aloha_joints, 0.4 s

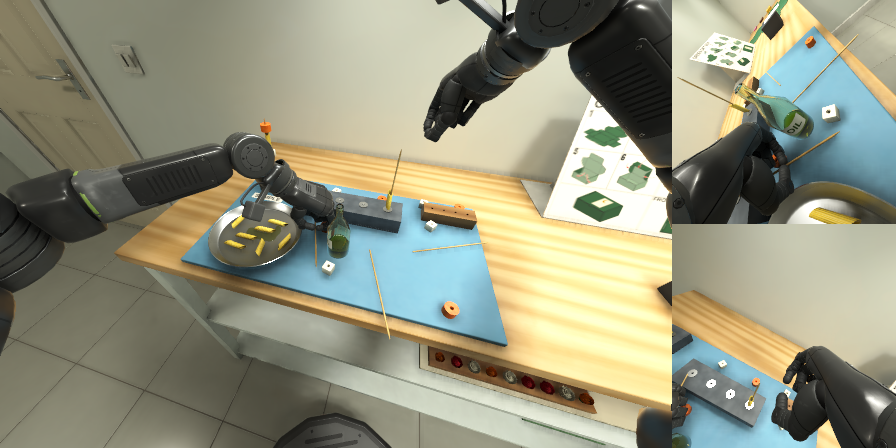R joints 116 51 -68 102 77 -98 73, 535 -232 240, 8 25 -96, 94 -35 -1, 6, tips 18 32 107, 18 62 108, 6 44 74, -10 40 66, -21 39 60. L joints 105 24 -92 86 111 -56 -41, 531 -26 30, 15 -1 -99, 9 100 0, 0, tips 17 -38 106, 19 -52 108, 6 -44 74, -10 -40 66, -21 -39 60. Torso joints 182. Base. Head -8 35. Camera 164 -13 406, 70 -11 -70, -14 -99 2
[1.829, 0.419, -1.602, 1.502, 1.933, -0.974, -0.720, 0.00, 0.017, -0.038, 0.106, 0.019, -0.052, 0.108, 0.006, -0.044, 0.074, -0.010, -0.040, 0.066, -0.021, -0.039, 0.060, 2.030, 0.888, -1.184, 1.785, 1.338, -1.706, 1.280, 0.06, 0.018, 0.032, 0.107, 0.018, 0.062, 0.108, 0.006, 0.044, 0.074, -0.010, 0.040, 0.066, -0.021, 0.039, 0.060, 0.182, 0.000, 0.000, 0.000, -0.138, 0.611]

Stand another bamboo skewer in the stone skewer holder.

[1.849, 0.416, -1.586, 1.496, 1.944, -0.999, -0.713, 0.00, 0.018, -0.041, 0.105, 0.019, -0.049, 0.106, 0.006, -0.044, 0.069, -0.010, -0.040, 0.061, -0.020, -0.039, 0.054, 2.030, 0.888, -1.184, 1.785, 1.338, -1.706, 1.280, 0.06, 0.018, 0.032, 0.107, 0.018, 0.062, 0.108, 0.006, 0.044, 0.074, -0.010, 0.040, 0.066, -0.021, 0.039, 0.060, 0.182, 0.000, 0.000, 0.000, -0.138, 0.611]
